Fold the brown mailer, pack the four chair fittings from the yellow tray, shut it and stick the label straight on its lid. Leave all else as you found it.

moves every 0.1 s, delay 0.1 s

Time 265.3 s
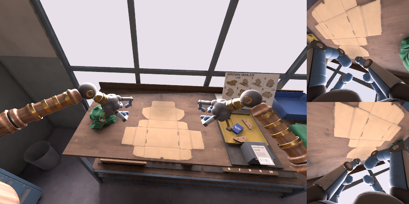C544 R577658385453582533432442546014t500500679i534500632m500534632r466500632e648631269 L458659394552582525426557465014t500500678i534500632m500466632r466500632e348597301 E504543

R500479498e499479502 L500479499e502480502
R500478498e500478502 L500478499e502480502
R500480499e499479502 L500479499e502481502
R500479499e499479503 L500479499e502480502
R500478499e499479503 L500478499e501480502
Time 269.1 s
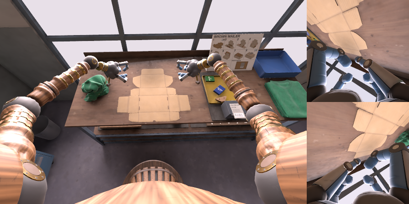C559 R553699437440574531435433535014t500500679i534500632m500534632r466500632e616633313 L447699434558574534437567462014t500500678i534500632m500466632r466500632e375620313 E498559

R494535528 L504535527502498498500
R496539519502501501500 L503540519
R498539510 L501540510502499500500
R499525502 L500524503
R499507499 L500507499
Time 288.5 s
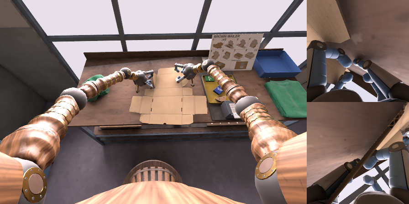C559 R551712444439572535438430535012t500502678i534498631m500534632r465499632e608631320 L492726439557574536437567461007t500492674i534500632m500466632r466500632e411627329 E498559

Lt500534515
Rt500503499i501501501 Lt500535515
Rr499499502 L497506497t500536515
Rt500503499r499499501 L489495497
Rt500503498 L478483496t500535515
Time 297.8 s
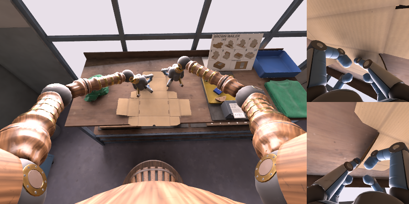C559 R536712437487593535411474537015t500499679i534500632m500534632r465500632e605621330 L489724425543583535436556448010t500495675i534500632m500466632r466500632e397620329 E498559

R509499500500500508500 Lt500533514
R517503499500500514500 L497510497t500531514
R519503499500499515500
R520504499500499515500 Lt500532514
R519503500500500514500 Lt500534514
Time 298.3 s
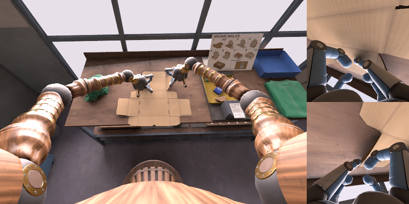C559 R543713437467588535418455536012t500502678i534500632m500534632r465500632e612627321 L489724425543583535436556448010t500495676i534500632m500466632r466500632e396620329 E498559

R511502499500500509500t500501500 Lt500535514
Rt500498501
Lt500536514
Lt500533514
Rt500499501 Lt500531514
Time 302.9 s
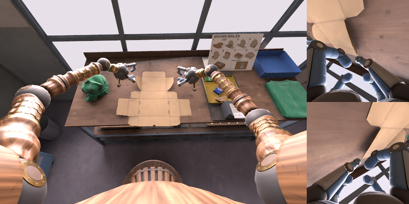C559 R556711434444572540441431542014t500500679i534500632m500534632r465500632e618637306 L460705437551578537437563454015t500500679i534500632m500466632r466500632e380613323 E498559

L505511498500500501500
L497512498
L493512499
L491511499
L491511498
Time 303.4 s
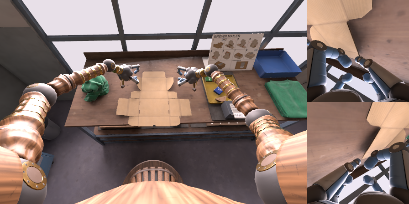C559 R556711434444572540441431542014t500500679i534500632m500534632r465500632e619637306 L463711437549579536436561454015t500500678i534500632m500466632r466500632e385616324 E498559

L491512498
L491512499
L493512499
L494512499t500501501
L495513499
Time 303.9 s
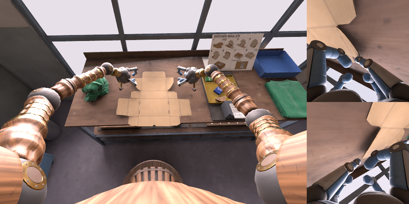C559 R556711434444572540441431542014t500500679i534500632m500534632r465500632e618637306 L459718437550579536436561454014t500500678i534500632m500466632r466500632e387621322 E498559

L495513498e512507502
L497508498e509503503
L499501499
hold
L500499499500500500500
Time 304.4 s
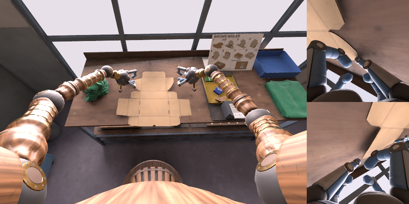C559 R556711434444572540441431542014t500500679i534500632m500534632r465500632e618637306 L457723437550579536436561454014t500499678i534500632m500466632r466500632e389622322 E498559

hold
Lt500502501
L500497499t500503502
L503486499
L506475499
L509471499t500499499
L509473498t500499499e494485506
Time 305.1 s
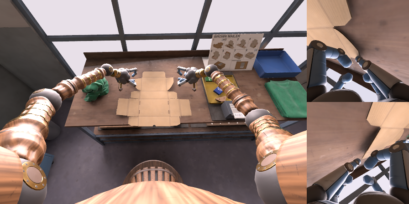C559 R556711434444572540441431542014t500500679i534500632m500534632r465500632e618637306 L459716437549579536436561454017t500502680i534500632m500466632r466500632e385618323 E498559

L498481497501500498500t500499499e492492500
L484491497502500497500
L475501496502500496500
L475508495502501496500
L479517496503500496500
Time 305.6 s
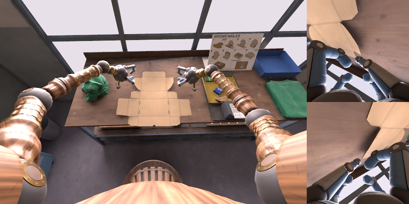C559 R556711434444572540441431542014t500500679i534500632m500534632r465500632e618637306 L453710436553576538439565455015t500500679i534500632m500466632r466500632e379619317 E498559

L486522495503500496500
L494515496502500497500
hold
L500500499
hold
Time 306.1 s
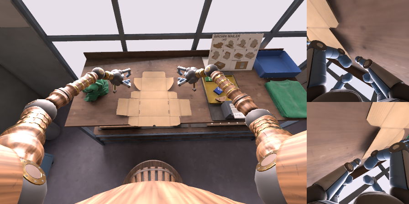C559 R556711434444572540441431542014t500500679i534500632m500534632r465500632e618637306 L449717435557572541442570458015t500500679i534500632m500466632r466500632e381627313 E498559

R499497495 L501499499500500501500
R496490478500499500500e511502486 L505501503498500503500
R490484460500497500500e519506472 L509503506497500505500
R480488455e513510471 L508501503498500504500
R468495458500498500500e503513476
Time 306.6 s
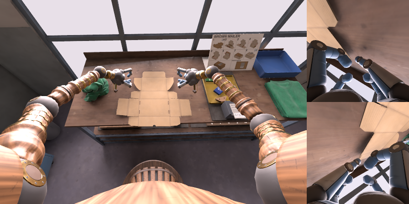C559 R553707423443572539440431540014t500500679i534500632m500534632r465500632e625640294 L451719437553576538439565456015t500500679i534500632m500466632r466500632e384624318 E498559

R461499460e497514481
R459501461499498500500e495513484
R460501461499498500500
R461501461499498500500
R461501461499498500500
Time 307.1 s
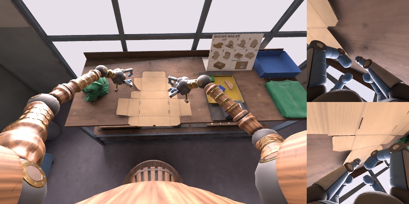C559 R532707401443573538439431539014t500500679i534500632m500534632r465500632e623648282 L451719437553576538438565456015t500500679i534500632m500466632r466500632e385624318 E498559

R461501462499498500500 L500499499
R461501462499498500500
R461501462499498499500
R461501462
R461501462500498500500
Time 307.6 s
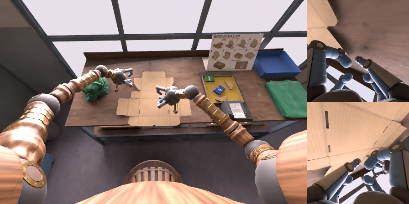C559 R510708381442574535437432538014t500500679i534500632m500534632r465500632e615656273 L451719437553576538438565456015t500500679i534500632m500466632r466500632e385624319 E498559

R462502462500498500500
R464507464
R475523474499499499500
R486537484 L502499499
R494532493 L507502502498500502500
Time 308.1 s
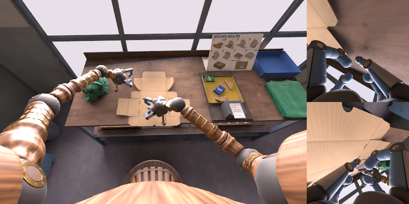C559 R492715364442574534436433537014t500500679i534500632m500534632r465500632e608662268 L451719438553576538438565456015t500500679i534500632m500466632r466500632e385624319 E498559

R500519498 L512505503497500504500e516492517
R503513498 L515505502e515494514
R505513497 L514504500
R505514496t500498501 L514504499
R506514496t500494503 L514504499
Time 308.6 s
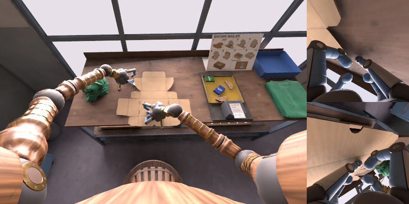C559 R492725363442574534436433537006t500508674i534500632m500534632r465500632e608662267 L456722438550579536436562454015t500500679i534500632m500466632r466500632e390622323 E498559

R504511497t500489506 L508503499
Rt500484510
Rt500482511
Rt500479513 L501499499
Rt500477514
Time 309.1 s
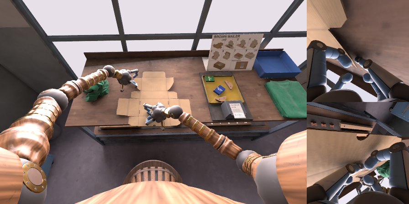C559 R493728362442574534436433537000t500517668i534500632m500534632r465500632e609662267 L460724439550579536436562454014t500499678i534500632m500466632r466500632e393623325 E498559

Rt500475515
Rt500472516
Rt500470516 L502499499
Rt500469517
Rt500466517
Rt500465518
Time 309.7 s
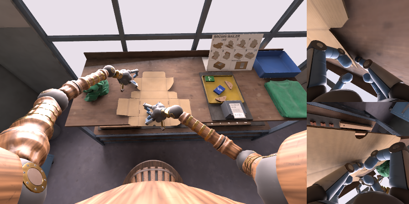C559 R493727363442574534436432537001t500514670i534500632m500534632r465500632e609662267 L461724439550579536436562454014t500499678i534500632m500466632r466500632e393623325 E498559

Rt500464518 Lt500502501
Rt500464517 L503499499
Rt500463518 L507499500
Rt500462518 L511499501
Rt500456519 L512499501
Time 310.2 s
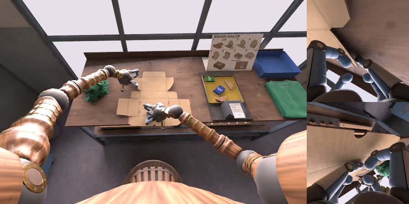C559 R493726363441573534436432537003t500512671i534500632m500534632r465500632e609662267 L463723439550579536436562454015t500500679i534500632m500466632r466500632e395623326 E498559

Rt500457519 L512499501501500499500
Rt500456519 L512499501
Rt500455519 L511499502
Rt500454519 L511499503501500499500
Rt500453519 L511499503502500498500
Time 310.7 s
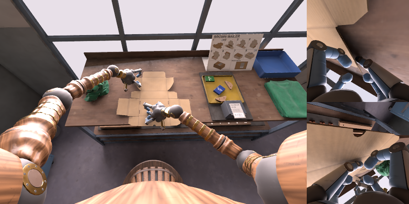C559 R492726363441573534437432536005t500510672i534500632m500534632r465500632e609662267 L469723441551578537437563455016t500501679i534500632m500466632r466500632e398624327 E498559

L511499503502500497500e509503503
Rt500452519 L511499505502500497500
Rt500452519 L511499506502500498500t500499500
Rt500451519 L511499505502500498500
Rt500453518 L511498505502499498500t500498499
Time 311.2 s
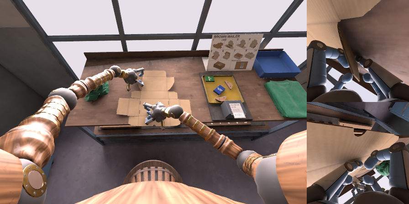C559 R492725363441573534437432536006t500509673i534500632m500534632r465500632e609662267 L474723443554574539440567457017t500502680i534500632m500466632r466500632e403626328 E498559

Rt500451519 L510498505502499498500t500499499
Rt500454518 L509497505502500498500
Rt500454518 L508497504501500498500t500498499
hold
Rt500455518 Lt500497498
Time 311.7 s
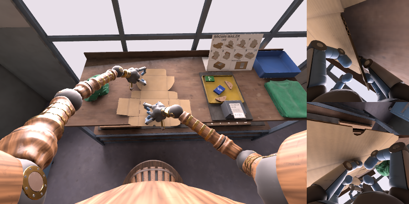C559 R492725363441573534436432537007t500507673i534500632m500534632r465500632e609662268 L479722446557571541443570458016t500501680i534500632m500466632r466500632e407627328 E498559

L500499499
Rt500456518 Lt500498499
hold
Rt500457518
L500499500
hold
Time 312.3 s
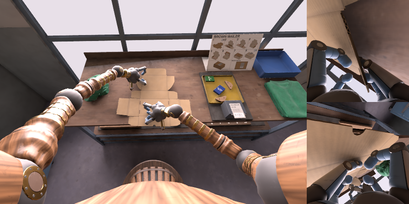C559 R492725363442574534436432537007t500508673i534500632m500534632r465500632e609662268 L479722446557571541443571458015t500500679i534500632m500466632r466500632e407627328 E498559

Rt500458518
hold
hold
Rt500456518 L504492504501501499500
L507485508502502498500
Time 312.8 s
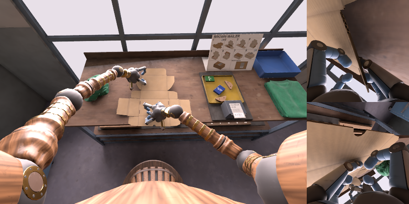C559 R492725363441573534437432536006t500509673i534500632m500534632r465500632e609662267 L479721447558570542443571459015t500500679i534500632m500466632r466500632e407627329 E498559

Rt500455518 L509482509502502497500
L509480509502503497500
L510470508501506499500
L510458506500509501500t500499499e499477515
L507452501499511502500e494472516
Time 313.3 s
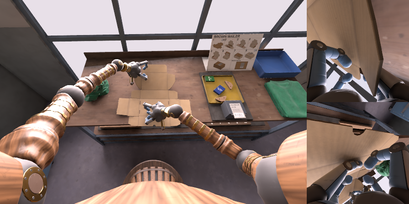C559 R492725363442574534436432537007t500508673i534500632m500534632r465500632e609662267 L484706452564568537441574466015t500500679i534500632m500466632r466500632e408622333 E498559

Rt500457518 L502452497499513502500e492472514
L500453490498513502500
Rt500458518 L500454484498513503500t500499500
L500458476499514503500
L500462471499514503500e480480501
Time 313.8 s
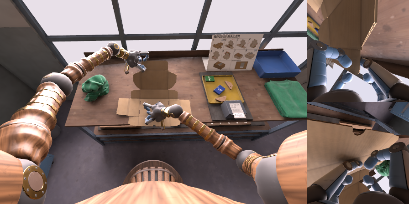C559 R492725363441574534436432537006t500508673i534500632m500534632r465500632e609662267 L485681445567571521431570481015t500500679i534500632m500466632r466500632e398609336 E498559

L500466466498514503500e480481499
L500469463498514502500e481484497
Rt500457518 L500473461498513501500e481488494
L500476459499512501500e480491492
Rt500456518 L499479457499510501500e477494488
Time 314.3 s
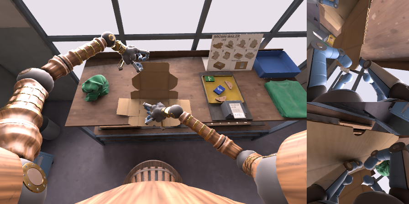C559 R492726363441573534436432536006t500508673i534500632m500534632r465500632e609662267 L485665424567574504426567497015t500500679i534500632m500466632r466500632e384600332 E498559

L499483455498507500500t500500499e475497484
L500487453e474499481
L500491452e473499479
L500495452t500499500e474502477
L500498452t500500501e477504477
